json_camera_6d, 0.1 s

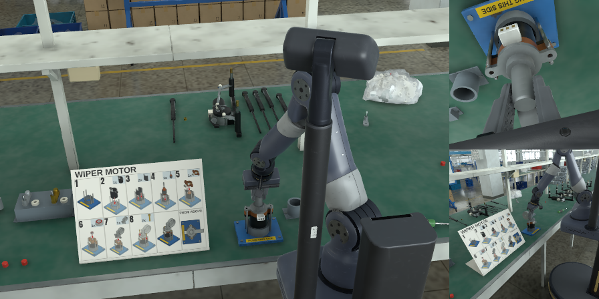R 111 151 1735, -3 62 78, -99 9 -11, 24. Base. Camera 1200, -2 -85 -53
{"arm": {"position": [0.111, 0.151, 1.735], "rotation": [0.134, 0.778, -0.614, -0.991, 0.088, -0.105], "gripper": 0.024}, "base": [0.000, 0.000, 0.000]}

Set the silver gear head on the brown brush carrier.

{"arm": {"position": [0.112, 0.152, 1.735], "rotation": [0.134, 0.778, -0.613, -0.991, 0.087, -0.106], "gripper": 0.036}, "base": [0.000, 0.000, 0.000]}
